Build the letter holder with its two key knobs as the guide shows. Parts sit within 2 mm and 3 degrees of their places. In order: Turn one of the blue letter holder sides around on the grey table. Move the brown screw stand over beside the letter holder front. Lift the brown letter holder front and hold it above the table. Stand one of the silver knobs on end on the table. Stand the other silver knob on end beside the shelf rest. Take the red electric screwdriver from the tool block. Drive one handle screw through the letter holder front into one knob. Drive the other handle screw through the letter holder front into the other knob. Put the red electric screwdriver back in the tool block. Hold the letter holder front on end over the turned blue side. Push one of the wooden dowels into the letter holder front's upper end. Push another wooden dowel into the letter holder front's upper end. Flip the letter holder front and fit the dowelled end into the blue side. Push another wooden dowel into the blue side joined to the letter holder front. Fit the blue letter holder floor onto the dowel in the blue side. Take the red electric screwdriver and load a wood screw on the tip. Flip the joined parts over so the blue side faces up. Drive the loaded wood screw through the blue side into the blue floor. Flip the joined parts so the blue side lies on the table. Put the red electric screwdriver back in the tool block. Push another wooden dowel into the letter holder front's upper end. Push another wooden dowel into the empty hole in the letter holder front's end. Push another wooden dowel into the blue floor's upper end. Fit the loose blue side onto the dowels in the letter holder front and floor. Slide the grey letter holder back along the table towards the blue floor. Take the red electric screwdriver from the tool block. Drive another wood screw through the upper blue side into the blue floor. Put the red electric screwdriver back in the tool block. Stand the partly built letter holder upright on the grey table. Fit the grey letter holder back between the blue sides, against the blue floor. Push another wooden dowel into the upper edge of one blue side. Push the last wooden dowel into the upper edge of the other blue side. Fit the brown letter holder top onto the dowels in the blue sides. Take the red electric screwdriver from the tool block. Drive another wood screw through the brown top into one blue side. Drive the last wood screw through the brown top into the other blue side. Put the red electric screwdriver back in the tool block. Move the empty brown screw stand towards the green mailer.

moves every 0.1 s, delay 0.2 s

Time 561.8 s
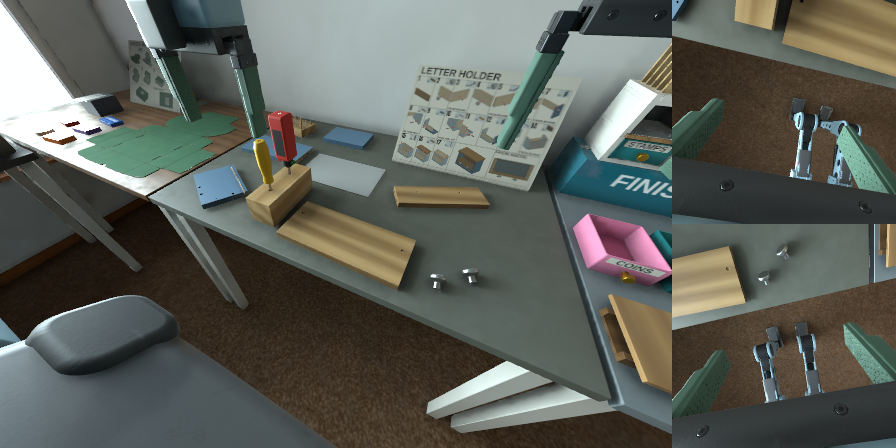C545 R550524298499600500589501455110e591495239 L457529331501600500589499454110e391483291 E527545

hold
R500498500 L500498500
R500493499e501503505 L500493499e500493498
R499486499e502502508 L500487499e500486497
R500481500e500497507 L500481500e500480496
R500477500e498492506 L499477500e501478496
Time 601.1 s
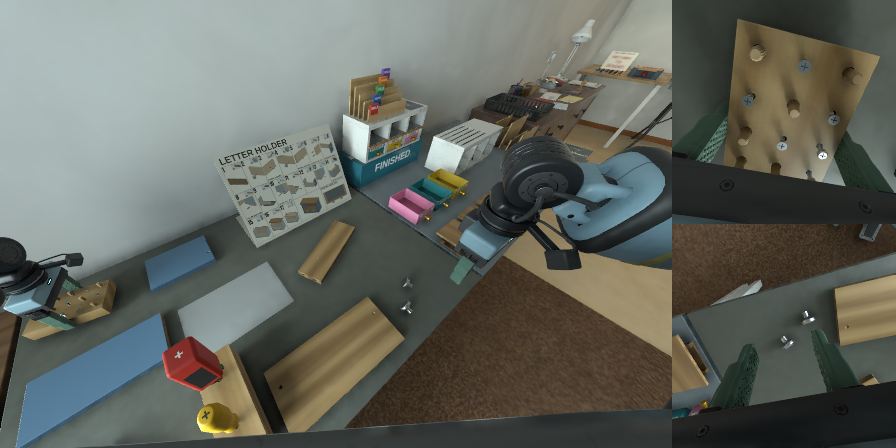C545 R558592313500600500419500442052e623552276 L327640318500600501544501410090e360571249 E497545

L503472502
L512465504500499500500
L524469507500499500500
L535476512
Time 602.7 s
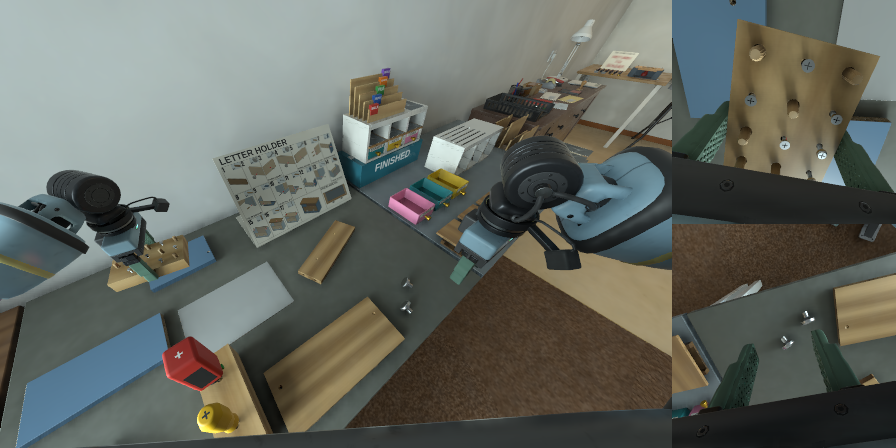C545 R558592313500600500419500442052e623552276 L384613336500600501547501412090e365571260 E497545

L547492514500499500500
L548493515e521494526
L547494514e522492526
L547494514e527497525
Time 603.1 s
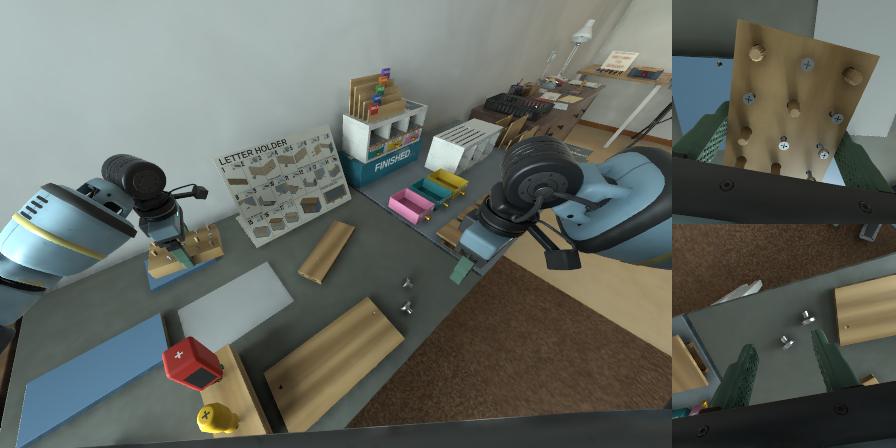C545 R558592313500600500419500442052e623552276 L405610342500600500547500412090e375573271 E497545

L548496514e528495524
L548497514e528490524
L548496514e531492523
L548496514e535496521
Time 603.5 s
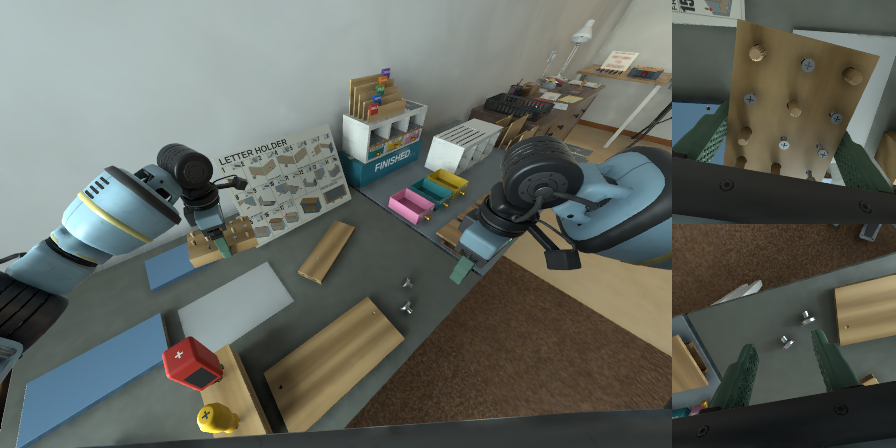C545 R558592313500600500419500442052e623552276 L426608349500600500547500412090e386570282 E497545

L547496514e538496520
L548496514e540494518
L547496514e540493516
L540497511e536493513
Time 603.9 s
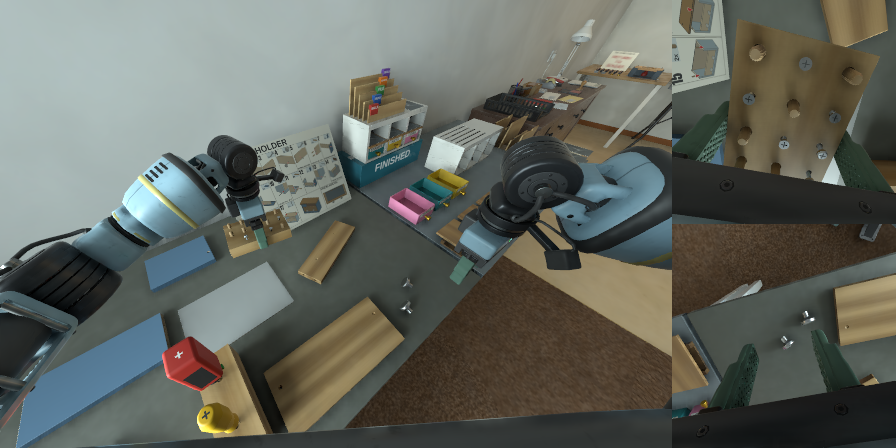C545 R558592313500600500419500442052e623552276 L446607355500600500548500412090e401568292 E497545

L531497509
L517497505
hold
hold
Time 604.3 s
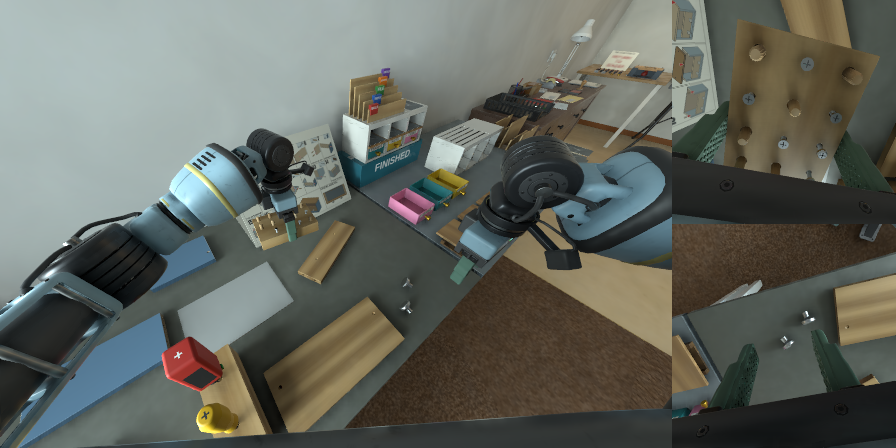C545 R557592313500600500419500442052e623552276 L463606359500600500547500412090e418564298 E497545

hold
L500499500
B500499501
B501497503
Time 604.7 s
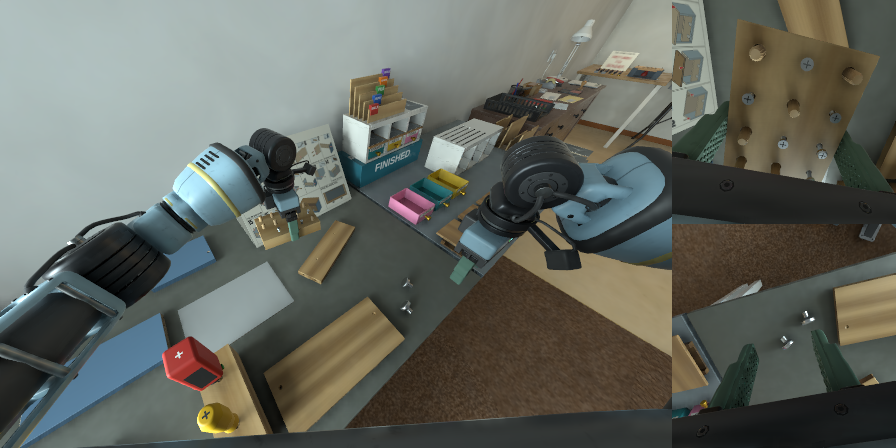C545 R558592313500600500419500442052e623552276 L463606359500600500547500412090e418564298 E497545

B501494506
B502490509
L501499500 B502486512
B503483515
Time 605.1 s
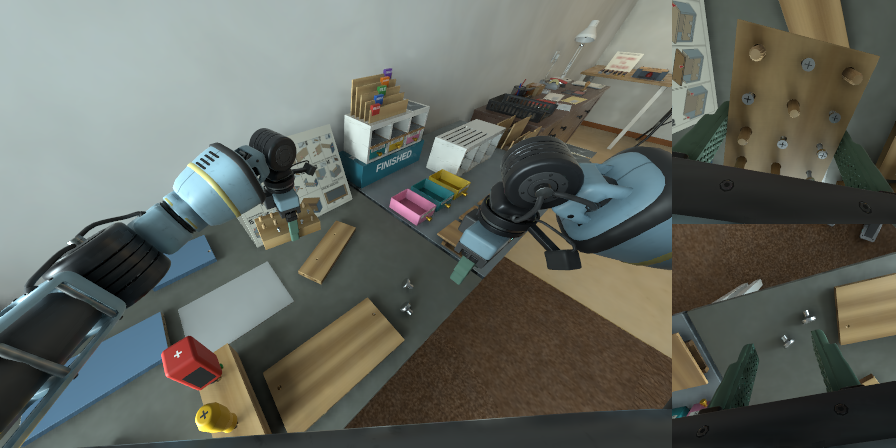C545 R558592313500600500419500442052e623552276 L463606359500600500547500412090e418564298 E497545

B503480518
B504477520
B505475523
B505473525
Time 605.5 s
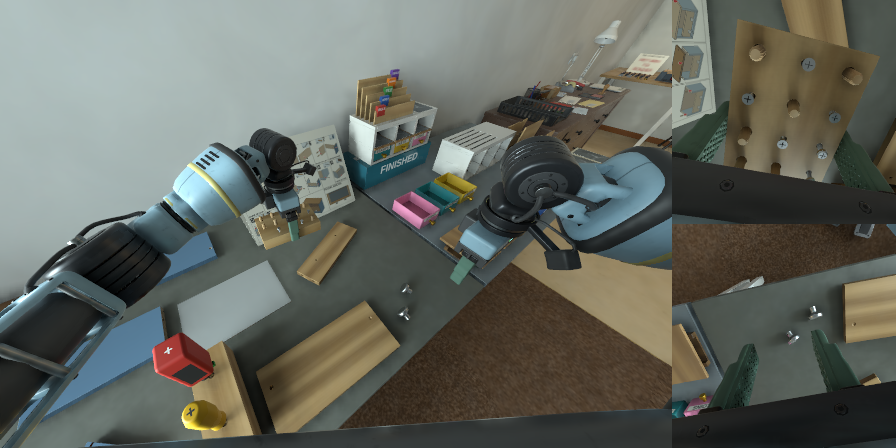C545 R558592313500600500419500442052e622552275 L463606359500600500547500412090e418564298 E497545

B505470527
B506467529
B507466531
B507465533
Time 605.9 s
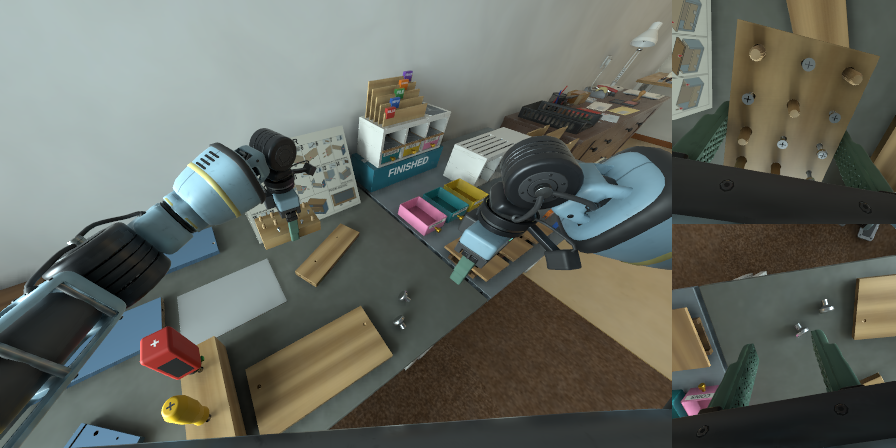C545 R558592313500600500419500442052e623552276 L463606359500600500547500412090e418564298 E497545

B507463534
B507462534
B507462535
B507461535
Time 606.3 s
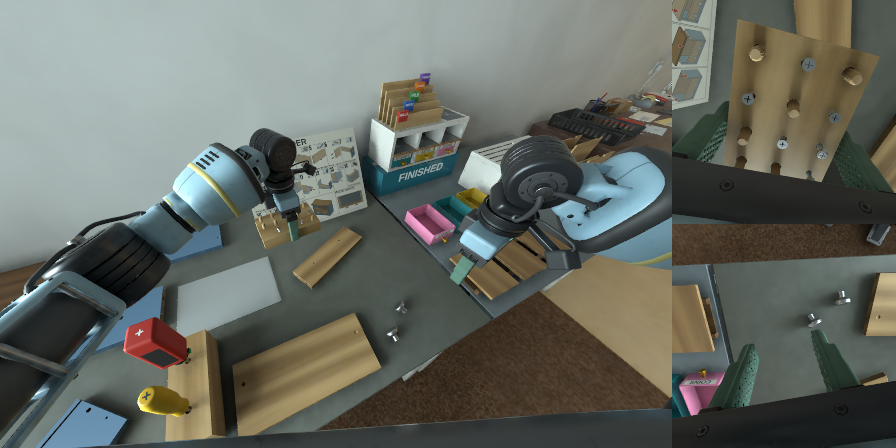C545 R558592313500600500419500442052e623552276 L463606359500600500547500412090e418564298 E497545

B507461535
B508462535
B508462535
B507463534
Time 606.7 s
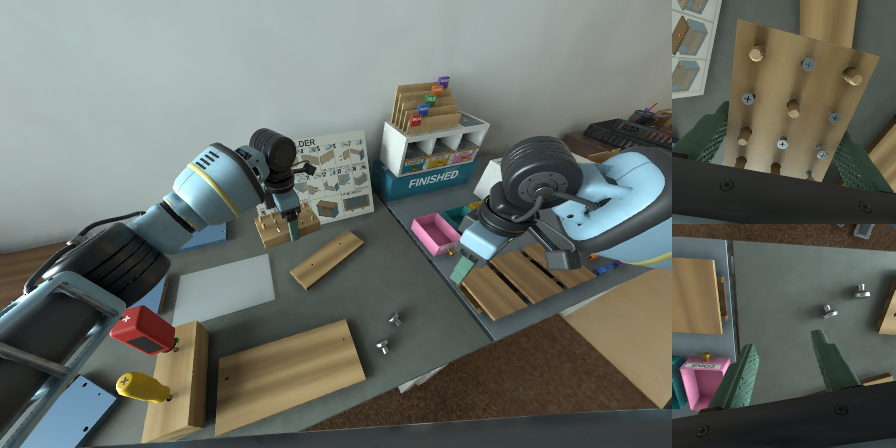C545 R557592313500600500419500442052e622552274 L463606359500600500547500412090e417564298 E497545

B506464533
B506466531
B506467530
B506469528
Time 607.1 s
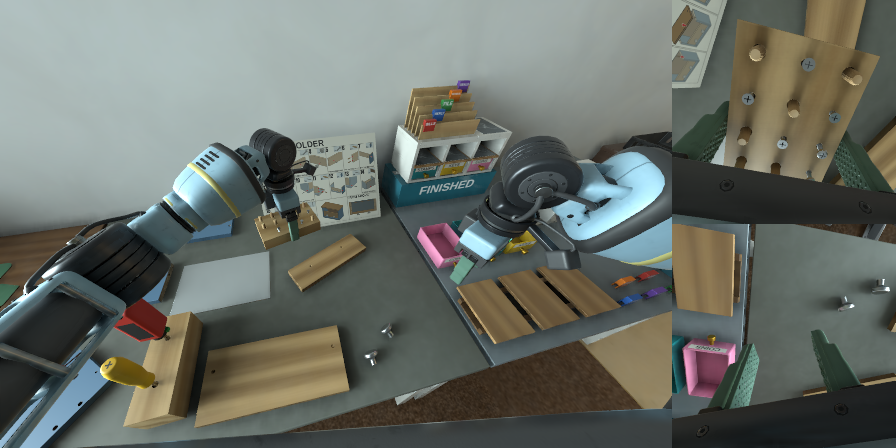C545 R557592313500600500419500442052e622552274 L463606359500600500547500412090e417564298 E497545

B506472526
B505474523
B504477521
B503480519
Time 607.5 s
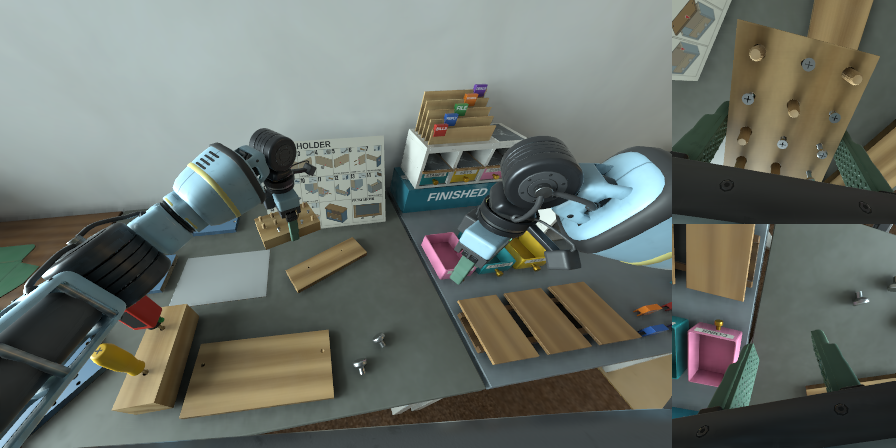C545 R557592313500600500419500442052e623552276 L463606359500600500547500412090e418564298 E497545

B503483516
B502485513
B502489510
B501492507
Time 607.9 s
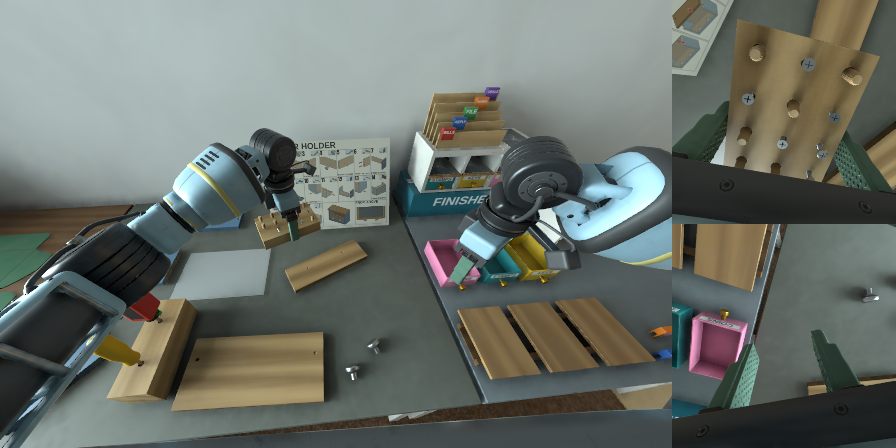C545 R557592313500600500419500442052e623552276 L463606359500600500547500412090e418564298 E497545

B501496504
hold
hold
hold
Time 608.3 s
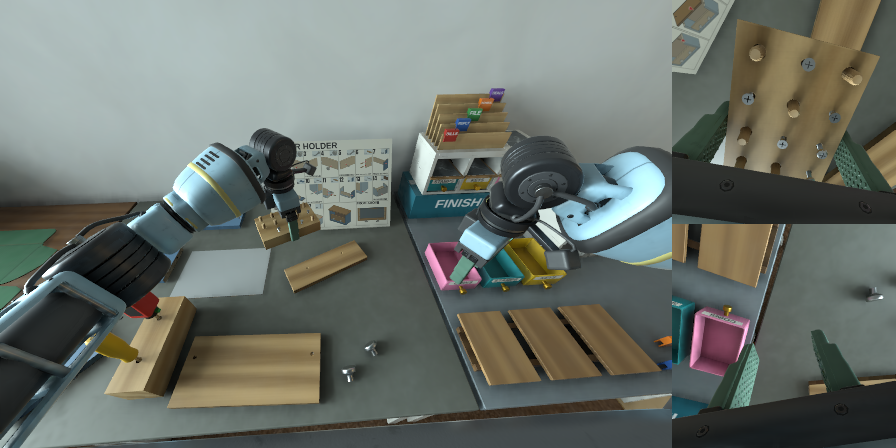C545 R557592313500600500419500442052e623552276 L463606359500600500547500412090e418564298 E497545

hold
hold
L512506494
L525513487
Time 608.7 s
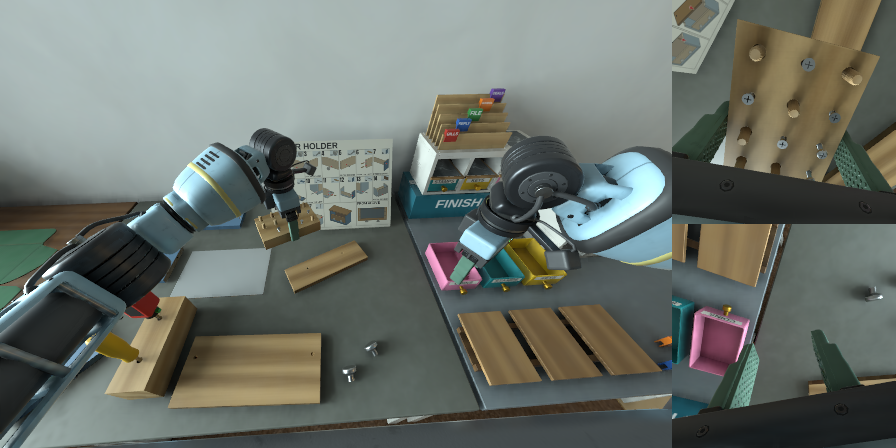C545 R558592313500600500419500442052e623552276 L463606359500600500547500412090e418564298 E497545

L537518481
L543519479
L545520477
L545521477
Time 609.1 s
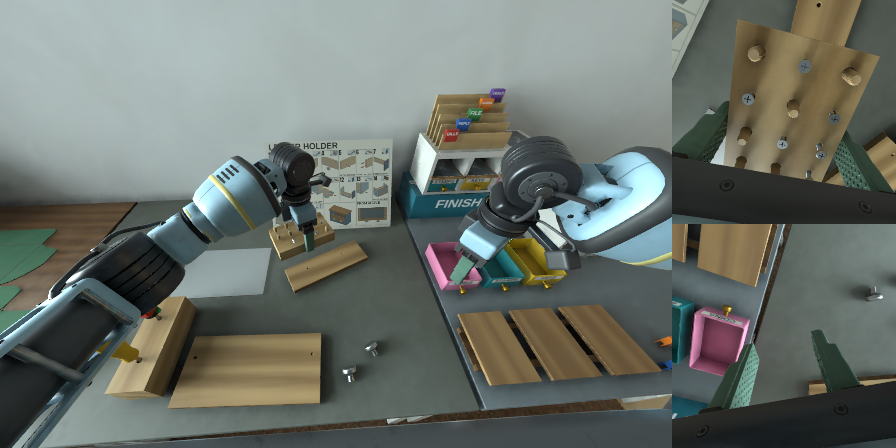C545 R558592313500600500419500442052e623552276 L477614352500600500547500412090e425570297 E497545

L545520477
L544520478
L544521477
L544521478500501499500
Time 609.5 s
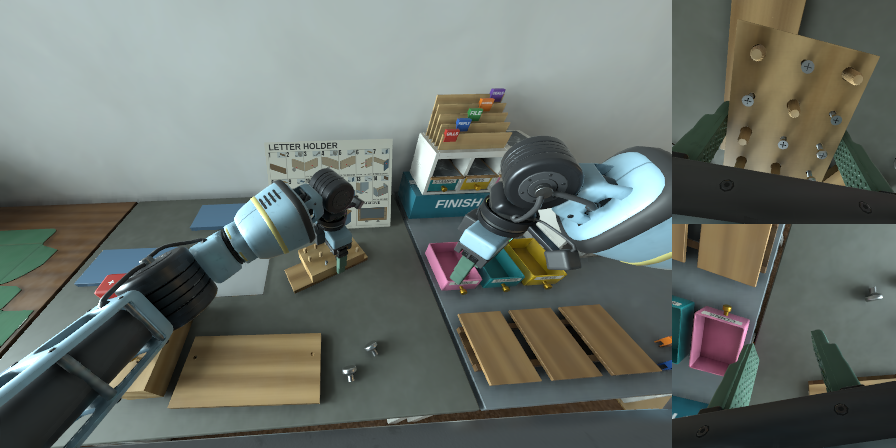C545 R558592313500600500419500442052e623552276 L496623342500600500548500412090e436576295 E497545

L539522480e528507493
L532524484e525506492
L518527491e517508492
L506528497e509510493
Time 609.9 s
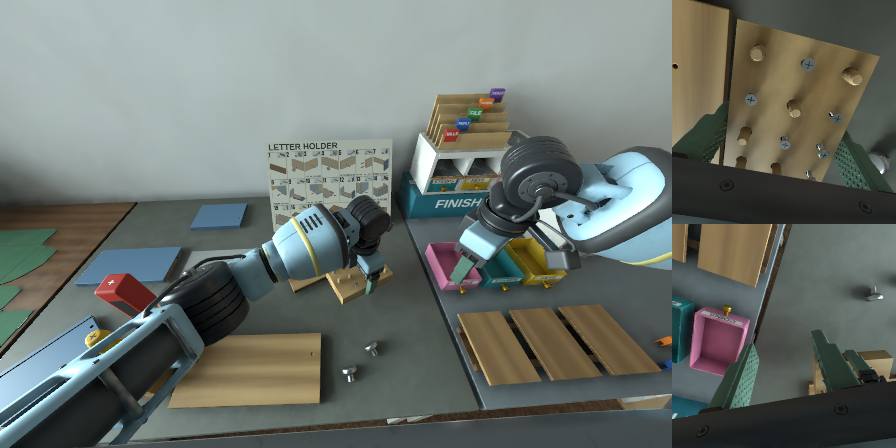C545 R557592313500600500419500442052e623552276 L512632335500600500547500412090e446579292 E497545

L500524499e504508495
L500515500e502505497
L500507500
hold
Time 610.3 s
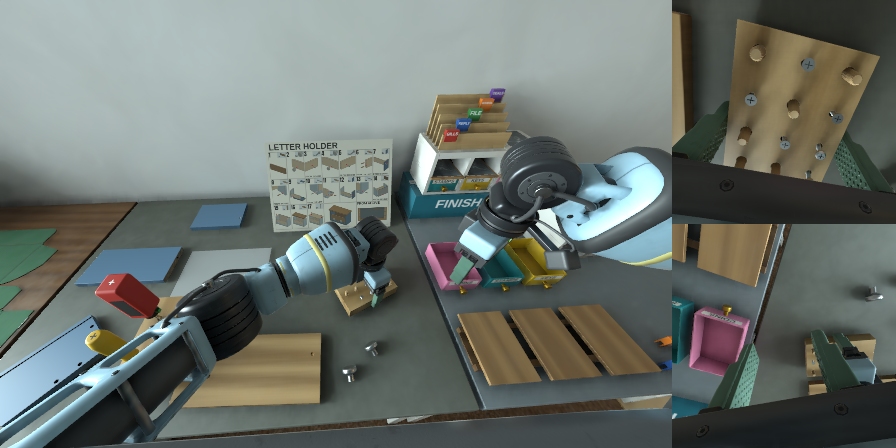C545 R558592313500600500419500442052e623552276 L515644333500600500547500412090e452583289 E497545

hold
L500501500
L501501500500500500520
hold
